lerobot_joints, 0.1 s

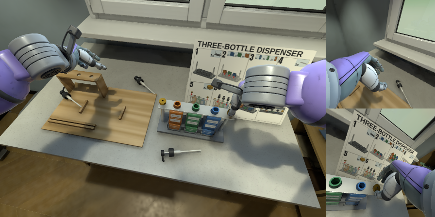R joints 103 57 -99 130 39 -91 108, 448 -211 176, 0 0 -100, 87 -50 0, 32, tips 14 23 124, 24 70 125, 6 71 125, -10 40 66. L joints 68 64 -52 119 29 -67 114, 563 245 243, 44 -44 -78, -71 -71 0, 34, tips 15 -22 125, 24 -71 125, 7 -71 125, -10 -40 66. Torso joints 457. Base. Head 3 54. Camera 148 4 573, 58 3 -81, 5 -100 0
{"right_j1.pos": 103.2, "right_j2.pos": 56.7, "right_j3.pos": -98.8, "right_j4.pos": 129.9, "right_j5.pos": 39.0, "right_j6.pos": -91.2, "right_j7.pos": 107.6, "right_grip.pos": 34, "right_thumb_x.pos": 14.3, "right_thumb_y.pos": 23.1, "right_thumb_z.pos": 123.9, "right_index_x.pos": 24.3, "right_index_y.pos": 70.5, "right_index_z.pos": 124.9, "right_middle_x.pos": 6.1, "right_middle_y.pos": 70.6, "right_middle_z.pos": 125.4, "right_ring_x.pos": -9.8, "right_ring_y.pos": 40.3, "right_ring_z.pos": 65.8, "left_j1.pos": 68.4, "left_j2.pos": 63.6, "left_j3.pos": -51.8, "left_j4.pos": 119.3, "left_j5.pos": 29.3, "left_j6.pos": -66.9, "left_j7.pos": 113.7, "left_grip.pos": 35, "left_thumb_x.pos": 15.2, "left_thumb_y.pos": -22.4, "left_thumb_z.pos": 124.6, "left_index_x.pos": 23.6, "left_index_y.pos": -71.1, "left_index_z.pos": 125.4, "left_middle_x.pos": 6.5, "left_middle_y.pos": -71.4, "left_middle_z.pos": 124.8, "left_ring_x.pos": -9.9, "left_ring_y.pos": -40.3, "left_ring_z.pos": 65.6, "t1.pos": 456.6, "forward.pos": 0.0, "left.pos": 0.0, "turn_left.pos": 0.0, "pan.pos": 2.9, "tilt.pos": 54.3}

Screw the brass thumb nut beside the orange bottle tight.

{"right_j1.pos": 103.8, "right_j2.pos": 56.9, "right_j3.pos": -98.1, "right_j4.pos": 130.3, "right_j5.pos": 40.1, "right_j6.pos": -91.8, "right_j7.pos": 107.1, "right_grip.pos": 34, "right_thumb_x.pos": 14.4, "right_thumb_y.pos": 23.1, "right_thumb_z.pos": 123.9, "right_index_x.pos": 25.0, "right_index_y.pos": 70.7, "right_index_z.pos": 124.9, "right_middle_x.pos": 6.0, "right_middle_y.pos": 70.5, "right_middle_z.pos": 125.3, "right_ring_x.pos": -9.8, "right_ring_y.pos": 40.2, "right_ring_z.pos": 65.3, "left_j1.pos": 68.5, "left_j2.pos": 63.6, "left_j3.pos": -51.8, "left_j4.pos": 119.3, "left_j5.pos": 29.3, "left_j6.pos": -66.9, "left_j7.pos": 113.7, "left_grip.pos": 36, "left_thumb_x.pos": 15.2, "left_thumb_y.pos": -22.0, "left_thumb_z.pos": 124.7, "left_index_x.pos": 23.6, "left_index_y.pos": -71.5, "left_index_z.pos": 125.5, "left_middle_x.pos": 6.5, "left_middle_y.pos": -71.4, "left_middle_z.pos": 124.8, "left_ring_x.pos": -9.9, "left_ring_y.pos": -40.4, "left_ring_z.pos": 65.3, "t1.pos": 456.6, "forward.pos": 0.1, "left.pos": 0.0, "turn_left.pos": 0.0, "pan.pos": 2.8, "tilt.pos": 54.2}
